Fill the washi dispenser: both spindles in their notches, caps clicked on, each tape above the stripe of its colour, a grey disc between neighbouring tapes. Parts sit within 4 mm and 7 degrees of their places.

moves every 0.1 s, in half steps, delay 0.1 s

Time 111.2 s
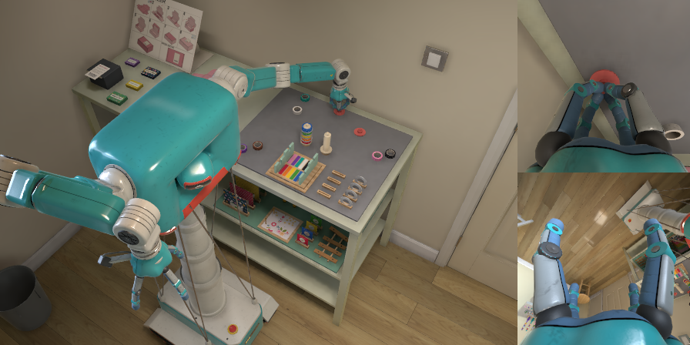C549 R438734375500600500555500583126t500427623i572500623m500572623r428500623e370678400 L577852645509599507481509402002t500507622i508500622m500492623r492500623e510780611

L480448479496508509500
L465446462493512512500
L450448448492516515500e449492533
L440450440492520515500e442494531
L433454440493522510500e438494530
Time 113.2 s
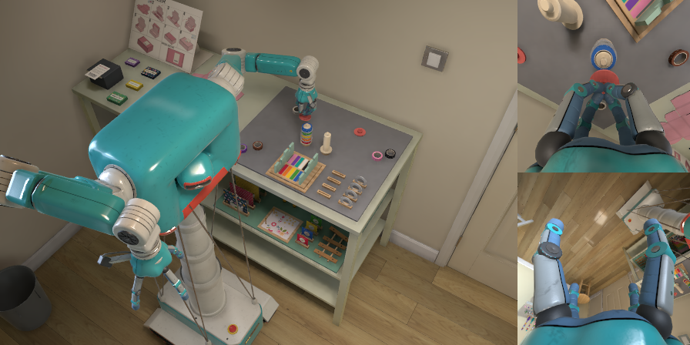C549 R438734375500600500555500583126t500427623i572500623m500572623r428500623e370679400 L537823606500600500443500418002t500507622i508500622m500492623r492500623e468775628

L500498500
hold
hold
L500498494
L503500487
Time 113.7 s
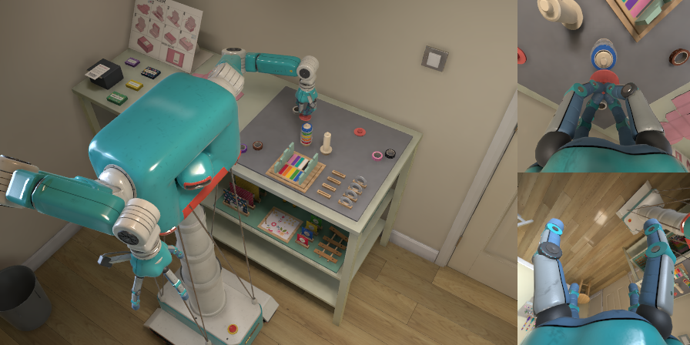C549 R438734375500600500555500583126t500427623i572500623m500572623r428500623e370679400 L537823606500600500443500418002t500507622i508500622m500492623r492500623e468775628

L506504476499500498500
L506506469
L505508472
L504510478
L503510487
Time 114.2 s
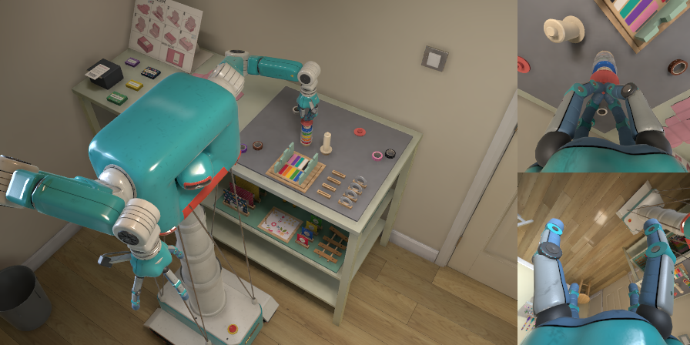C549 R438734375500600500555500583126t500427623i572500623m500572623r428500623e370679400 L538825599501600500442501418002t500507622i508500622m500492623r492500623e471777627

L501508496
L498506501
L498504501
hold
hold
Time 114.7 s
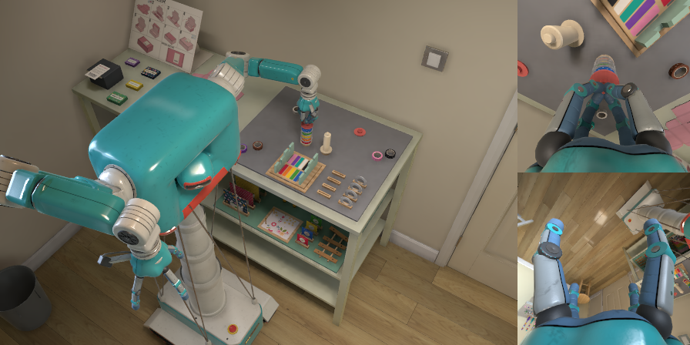C549 R438734375500600500555500583126t500427623i572500623m500572623r428500623e370679400 L538827598501600500443500418002t500507622i508500622m500492623r492500623e472778626

hold
L500500500
L500506500
L500510500
L500512500
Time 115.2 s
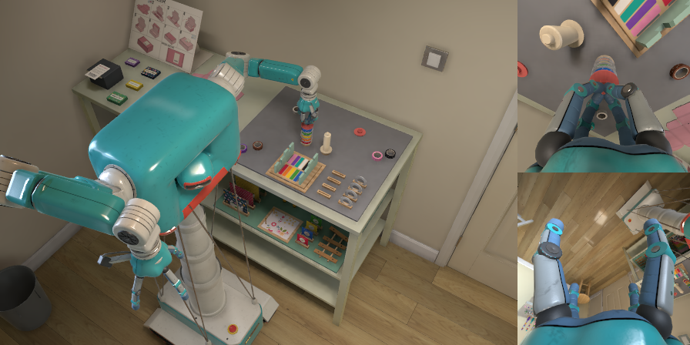C549 R438734375500600500555500583126t500427623i572500623m500572623r428500623e370679400 L538828598501600500443501418002t500507622i508500622m500492623r492500623e472778626

L501516502i486501491m500515491r515501490
L501520502500500500500i486501492r515501491
L499524502
L499526502
L501526502
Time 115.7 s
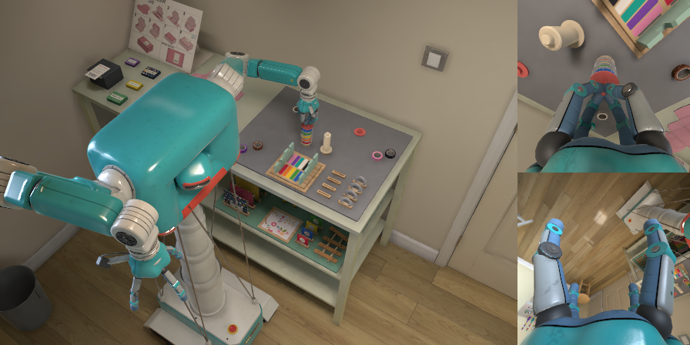C549 R437734375500600500555500583126t500427623i572500623m500572623r428500623e370678400 L538828598502600501442502418002t500507622i508500622m500492622r492500622e471778626

L501528502
L501528502
hold
hold
hold
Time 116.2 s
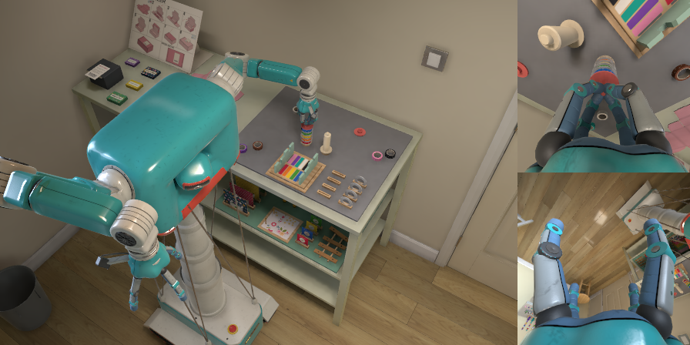C549 R437734375500600500555500583126t500427623i572500623m500572623r428500623e370679400 L538829598502600501442502418002t500507622i507500622m500492622r492500622e471779626

L501512502
L501500502t500493496i489500494m500512494r512500494
L502498501t500497499i496500498m500504498r504500498
L500498500t500501500i501500500m500499500r499500500
Lt500502500i502500500m500498500r498500500
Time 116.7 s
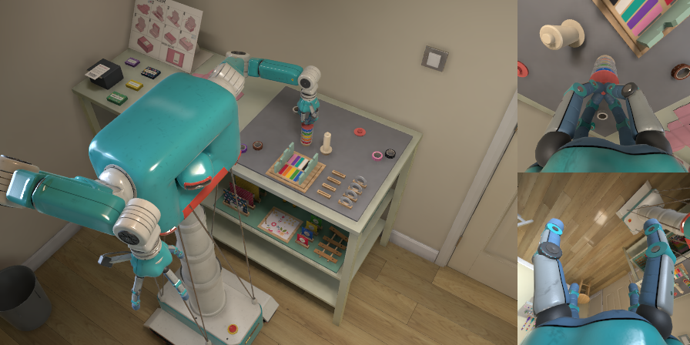C549 R438734375500600500555500583126t500427623i572500623m500572623r428500623e370679400 L538828598501600500442501418003t500508622i508500622m500491622r492500622e471778626

Lt500503499i503500499m500497499r497500499
hold
Li502500500m500498500
Lt500501500
Lr499500501
L500496500t500502501i502500501m500498501r498500501
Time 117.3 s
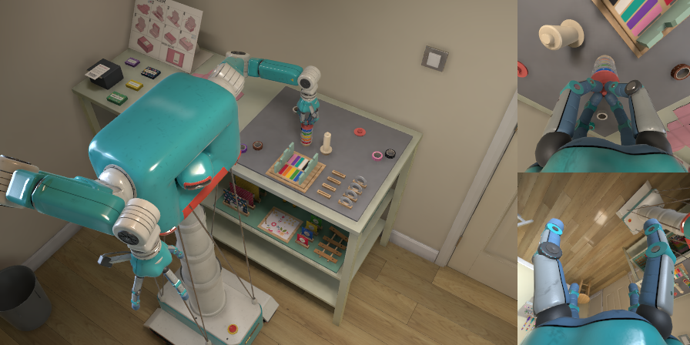C549 R438734375500600500555500583126t500427623i572500623m500572623r428500623e370679400 L538828598501600500443501418010t500511622i511500622m500488622r488500622e471778626

L500494500t500503501r498500501
L500494500i502500501r498500501
Li502500501
Lm500499500
hold
L498496501t500505500i505500500m500495500r495500500
L498490501t500513500i513500500m500487500r487500500
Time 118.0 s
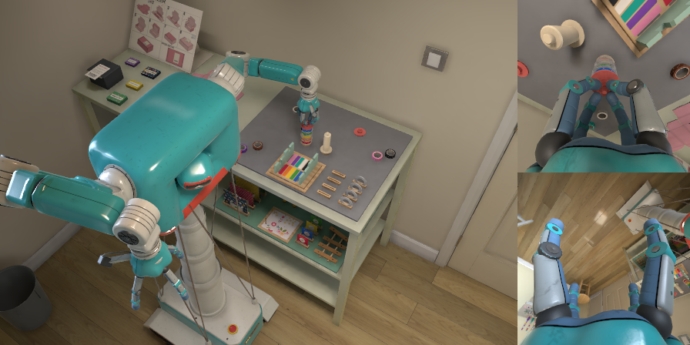C549 R438734375500600500555500583126t500427623i572500623m500572623r428500623e370679400 L538828598501600500442501418015t500514623i514500623m500486623r486500623e472778626

L498484501499498498500t500520500i521500500m500479500r479500500
L499480502494496493500t500518500i519500500m500481500r481500500
L497482505489494489500t500501500i502500500m500497500r497500500
L496490507481492485500t500503500i504500500m500496500r496500500
L496500509474488482500t500510500i511500500m500490500r489500500
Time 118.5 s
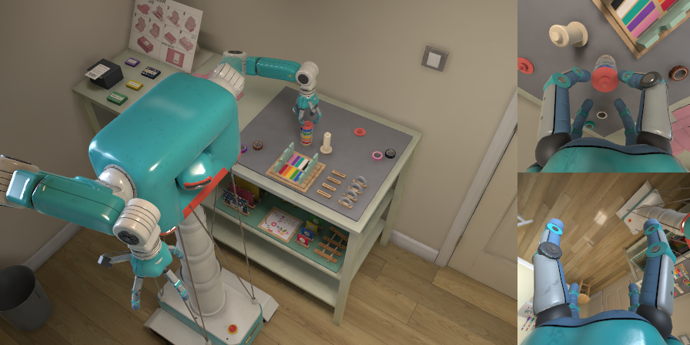C549 R438734375500600500555500583126t500427623i572500623m500572623r428500623e370679400 L538824599506600496445500417053t500534623i533500623m500467623r467500623e468778627

L497506511470486481500t500521500i521500500m500479500r479500500
L494508510470486481500t500518500i519500500r481500500
L494510510470486481500m500488500e445538468
L494512510468484482500
L494512508468484482500
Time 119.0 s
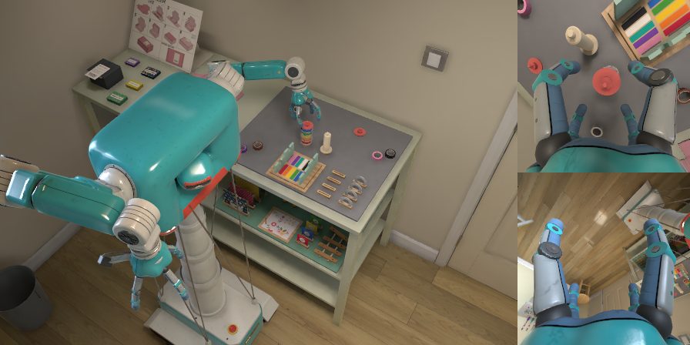C549 R438734375500600500555500583126t500427623i572500623m500572623r428500623e370678400 L537826601524593473454486412089t500552623i551500624m500449623r449500624e453785621

L492512508470484483500
L490514509470484483500
L491514507469484484500
L491516507469484484500
L491516507470484483500
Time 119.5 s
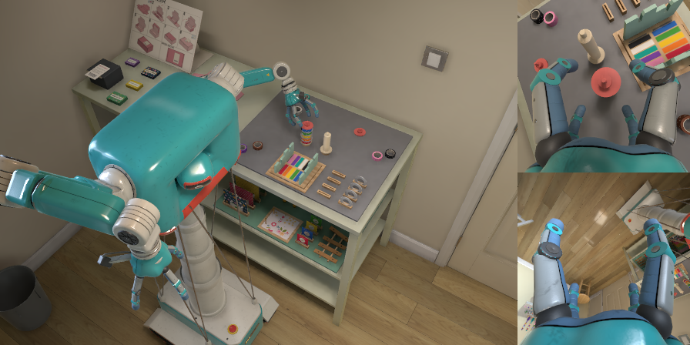C549 R438734375500600500555500583126t500427623i572500623m500572623r428500623e370678400 L536829602542578454463469412092t500553623i553500623m500448623r447500623e442794611

L490516507470482483500
L489518505470482483500
L489520505472484481500
L488520503472486481500
L487520504472484481500
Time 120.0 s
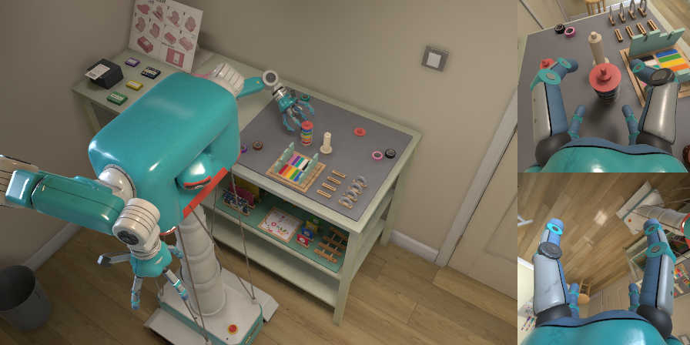C549 R438734375500600500555500583126t500427623i572500623m500572623r428500623e370678400 L533834604563553443470449419092t500553623i553500623m500448623r447500623e437802599

L487522504469486479500
L487522504471486479500e512530453
L488522503471488479500
L488522501473490476500
L488522501475492478500
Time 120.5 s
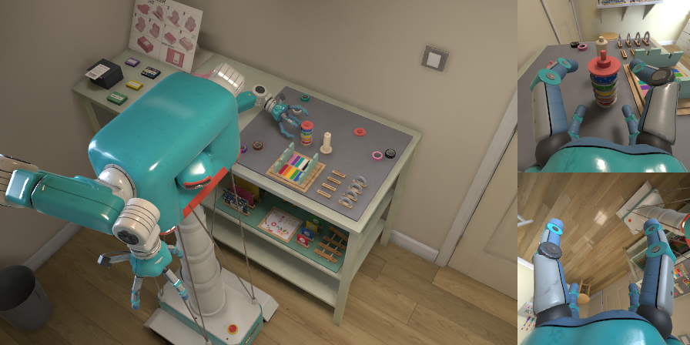C549 R438734375500600500555500583126t500427623i572500623m500572623r428500623e370678400 L530839605578523442469434431092t500553623i553500623m500448623r447500623e438809587

L492516502481494485500
L494510502487496491500
L498502501495498495500
hold
L500498500
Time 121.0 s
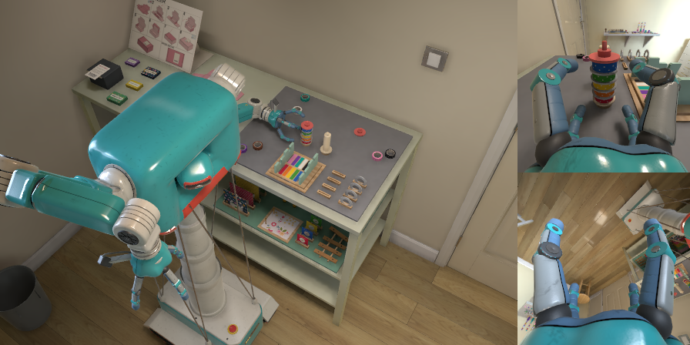C549 R438734375500600500555500583126t500427623i572500623m500572623r428500623e370678400 L528843605583504444463429440092t500553623i553500623m500448623r447500623e442812583

hold
hold
hold
hold
L505498496
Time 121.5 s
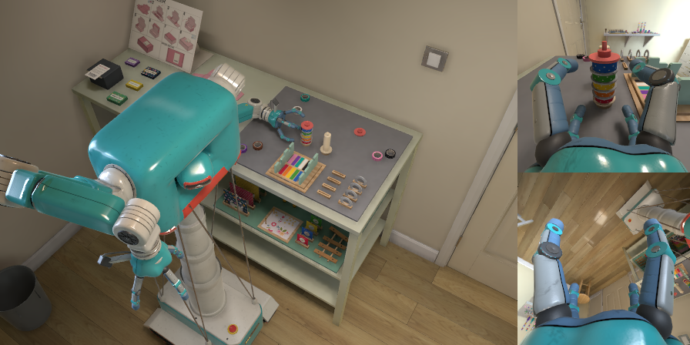C549 R438734375500600500555500583126t500427623i572500623m500572623r428500623e370678400 L528843605583504444463429440092t500553623i553500623m500448623r447500623e442812583

L512498490t500496500i497500500m500503500r503500500
L520498484t500493500i494500500m500506500r506500500
L528500480t500485499i481500499m500519499r519500499
L530500479499500498500t500497500i496500500m500504500r504500500
L526498482t500492499i486500498m500515498r514500498
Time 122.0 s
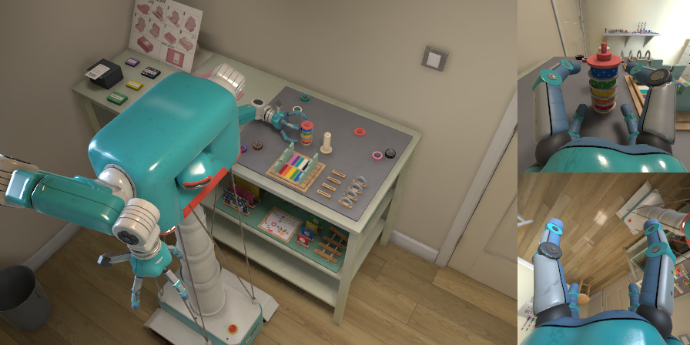C549 R438734375500600500555500583126t500427623i572500623m500572623r428500623e370678400 L533843602583504444463429440078t500546623i546500623m500454623r454500623e444813582

L519498486t500501500i501500500m500498500r499500500
L510498493
L505498496m500495501r496500501
Lm500496500r497500500
Lm500496500r498500500
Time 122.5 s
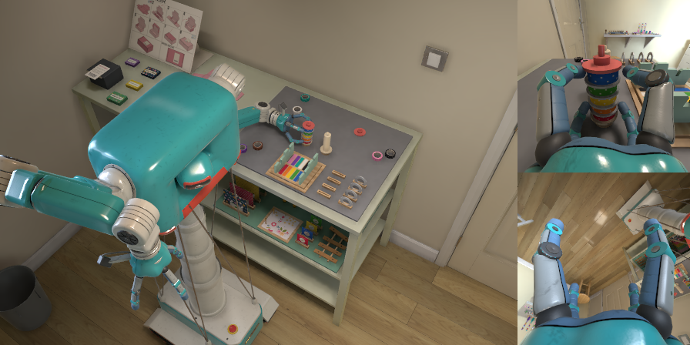C549 R438734375500600500555500583126t500427623i572500623m500572623r428500623e370678400 L537843599583503444462429440070t500543623i541500623m500459623r458500623e446815581

Lt500496500i496500500m500504500r504500500
Lt500488500i488500500m500512500r512500500
Li488500500
L500498500t500490500i493500500m500512500r512500500
Lt500494499i489500497m500508498r509500498
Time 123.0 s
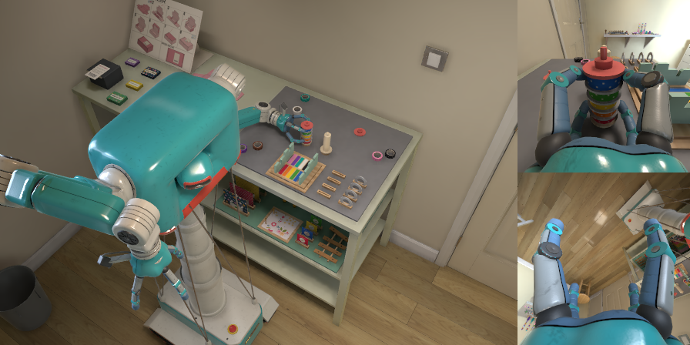C549 R438734375500600500555500583126t500427623i572500623m500572623r428500623e370678400 L537843599583503444462429440061t500536623i536500623m500462623r462500624e446815581

Lt500480492i469500487m500527489r528500488
Lt500468484i455500473m500542476r543500475
Lt500466481i453500469m500544472r545500471
Lr544500472
Lt500468483i455500471
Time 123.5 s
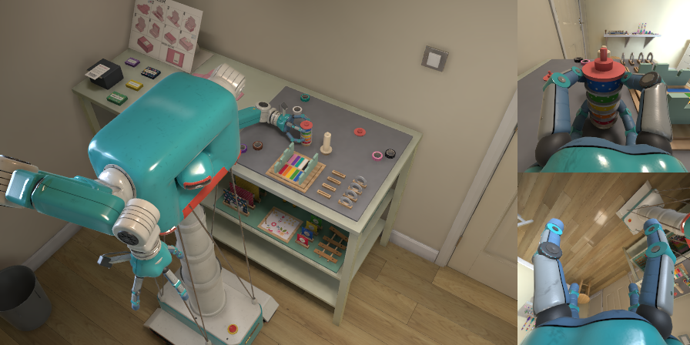C549 R438734375500600500555500583126t500427623i572500623m500572623r428500623e370678400 L537843599583503444462429440052t500532622i533500622m500467622r467500622e446815581

hold
hold
L498494501
L498486501
L500472500501500502500
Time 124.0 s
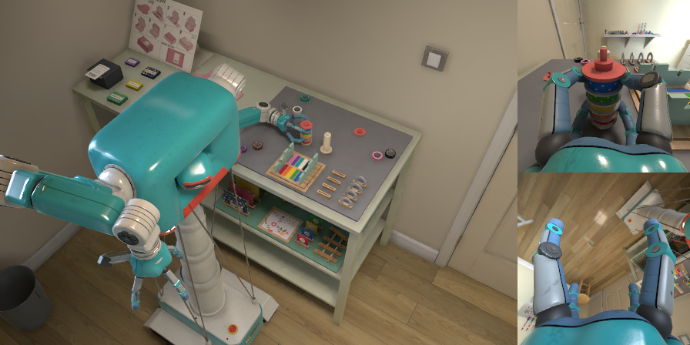C549 R438734375500600500555500583126t500427623i572500623m500572623r428500623e370678400 L537843599583503444462429440051t500532622i533500622m500467622r467500622e446815581

L502462499501502504500
L503454497503502512500
L505448495508502521500
L506450492512502528500
L507456490513504532500
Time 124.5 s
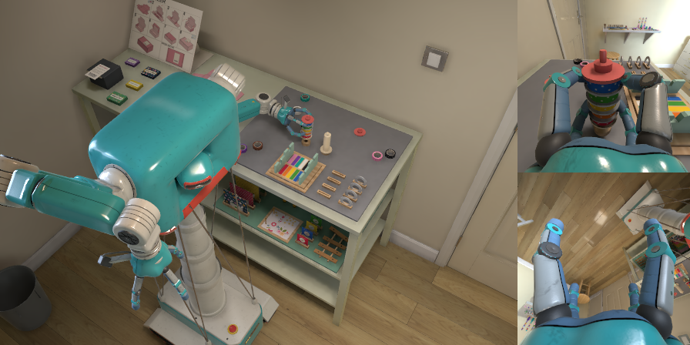C549 R438734375500600500555500583126t500427623i572500623m500572623r428500623e370678400 L538835598582510444467428439051t500532622i533500622m500467622r467500622e440812583

L510460485512504536500e484472546
L512462482512504536500
L509466481514504536500
L508470477516506535500m501543474r543501473
L508472475515506533500m501543474r543501473
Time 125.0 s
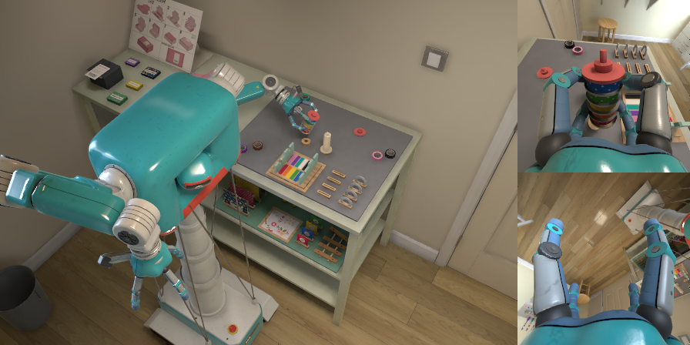C549 R438734375500600500555500583126t500427623i572500623m500572623r428500623e370678400 L540824594570545444489429430051t500532622i533500622m500467622r467500622e436803597

L507476473517506533500m501543474r543501473
L503482468519506532500m501543474r543501473
L500486465520506534500m501543474r543501473e544472546
L497492461521504531500m502543474r543501473
L496496457523504531500i455501470m502543473
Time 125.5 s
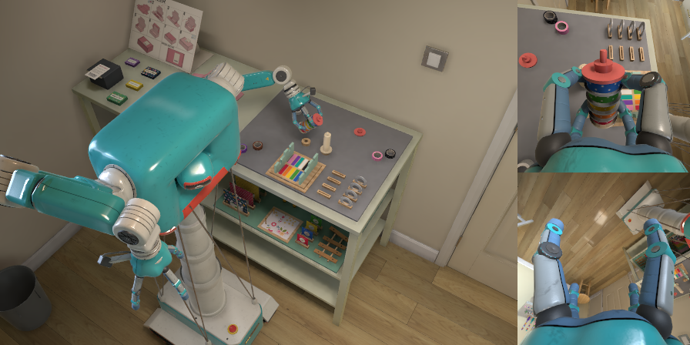C549 R438734375500600500555500583126t500427623i572500623m500572623r428500623e370678400 L541820586548573451505442419051t500532622i533500622m500467622r467500622e444794612

L491502453523506531500i455501470m502543473r543501472
L487508452525504528500i455501471m502543474r543501473
L481516447526504526500i455501471m502543474r543501473
L474522443528502527500i455501471m502543473r543501473
L469530440530502525500i455501470m502543473r543501473
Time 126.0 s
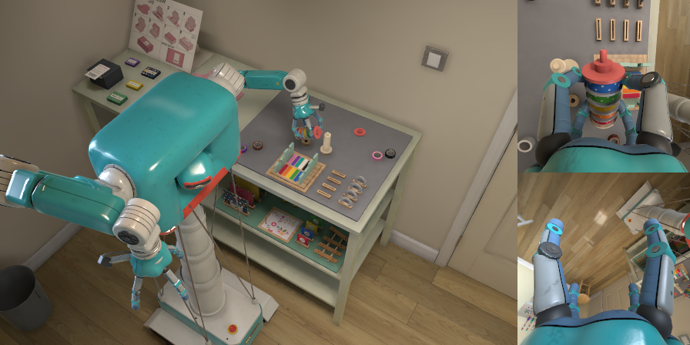C549 R438734375500600500555500583126t500427623i572500623m500572623r428500623e370678400 L538821575527590467514462409051t500532622i533500622m500467622r467500622e461789619

L462536438530500525500i455501470m502543473r543501473e577518485
L455542436529500523500i455501471m502543473r543501473e580514482
L453546436527500522500i456501471m502543473r543501473e589498485
L462538453521500517500i455501471m502543473r543501473e580488488
L473526470513498511500i455501470m502543473r543501473e555490489
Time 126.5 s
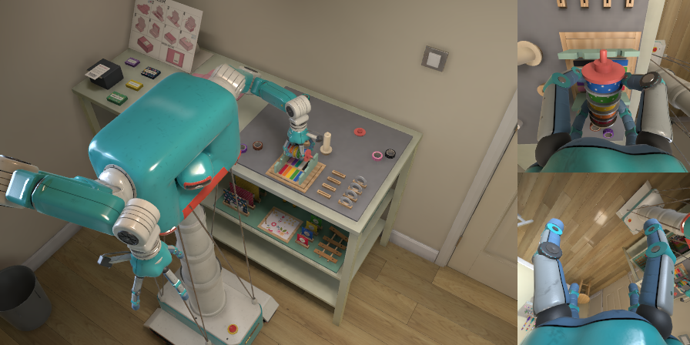C549 R438734375500600500555500583126t500427623i572500623m500572623r428500623e370678400 L527833557502600495518495402051t500532622i533500622m500467622r467500622e483790617

L483512484506498507500i455501470m502543473r543501473e529494494
Li455501471m502543473r543501473
Li456501471m502543473r543501473
Li455501471m502543473r543501473
Li455501470m503543473r543501473
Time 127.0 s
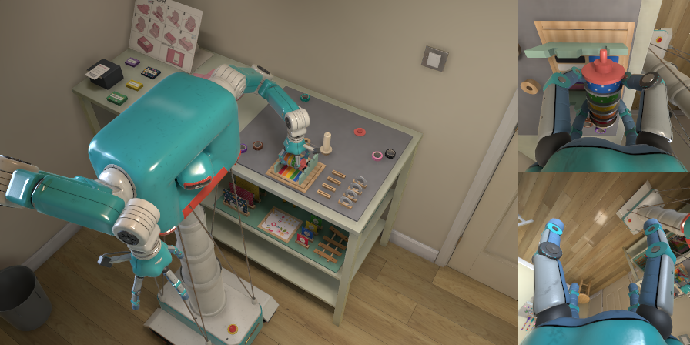C549 R438734375500600500555500583126t500427623i572500623m500572623r428500623e370678400 L523837553497600502519503402051t500532622i533500622m500467622r467500622e490789616

Li455501470m503543473r543501473
Li456501471m503543473r543501473
Li456501471m503543473r543501473
Li456501470m503543473r543501473
Li455501470m503543473r543501473
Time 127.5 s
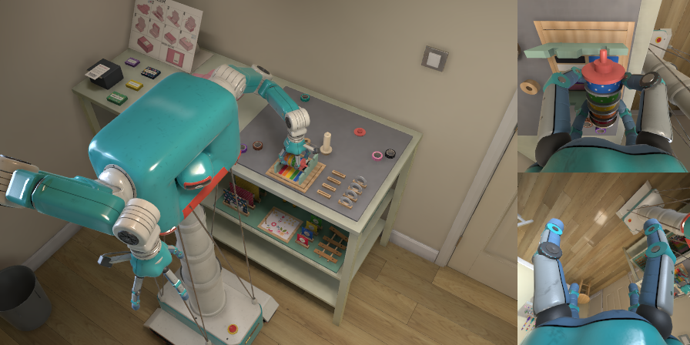C549 R438734375500600500555500583126t500427623i572500623m500572623r428500623e370678400 L523837553497600502519502402051t500532622i533500622m500467622r467500622e490789616

L500498500i456501471m503543473r543501473
L500502500i456501471m503543473r543501473
L498508501499500498500i456501471m503543473r543501473
L496514501i456501471m503543473r543501473
L495520504499500496500i456501471m503543473r543501473
